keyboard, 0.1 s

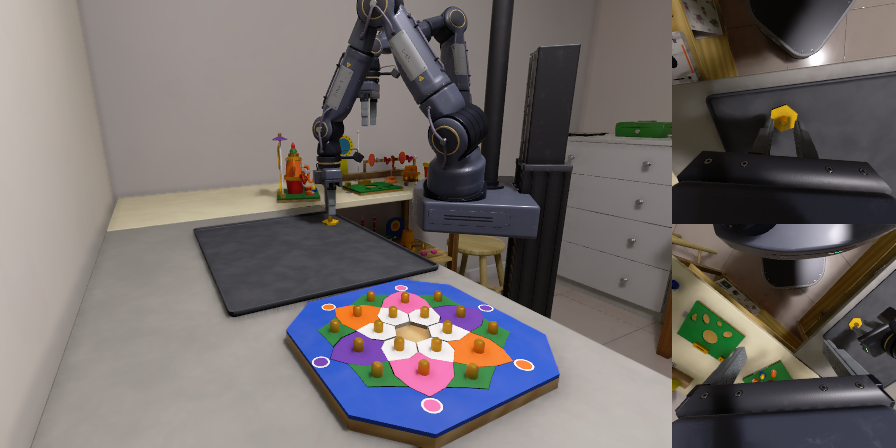R 108 23 1302, 0 100 0, -30 0 -95, 110. L -21 258 1069, 0 100 0, 23 0 -97, 28. Base. Camera 304, -1 27 96, 100 2 0

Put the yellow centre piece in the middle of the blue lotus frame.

L> f6
